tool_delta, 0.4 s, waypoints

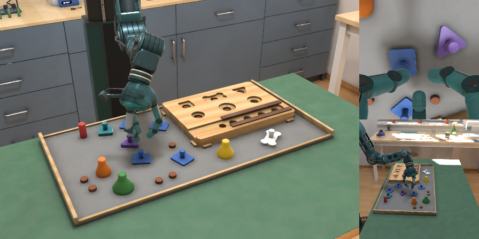R -117 618 990, 1 100 1, 49 -1 87, 27, tips 0 -22 152, 19 11 152, -19 11 152. Base. Camera 699, -1 50 86, 100 2 0

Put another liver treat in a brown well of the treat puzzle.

R552359496501500502499t500501500i500500500m500500500 B500500500
